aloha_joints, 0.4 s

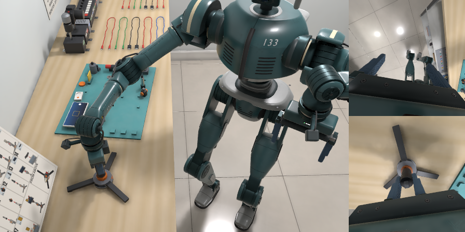R joints 55 33 -47 63 -125 95 58, 567 -308 87, -1 0 -100, -64 -77 0, 28. L joints 129 57 -107 112 -65 98 -127, 386 253 373, 0 0 -100, 0 -100 0, 110. Torso joints 396. Base. Camera 1003 269 1025, -59 -37 -71, -53 85 0
[2.256, 1.001, -1.869, 1.958, -1.131, 1.704, -2.209, 1.00, 0.967, 0.572, -0.818, 1.102, -2.185, 1.667, 1.006, 0.26, 0.396, 0.000, 0.000, 0.000]

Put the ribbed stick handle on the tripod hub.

[2.255, 1.001, -1.869, 1.958, -1.131, 1.703, -2.209, 1.00, 0.962, 0.576, -0.818, 1.112, -2.186, 1.663, 1.011, 0.39, 0.396, 0.000, 0.000, 0.000]
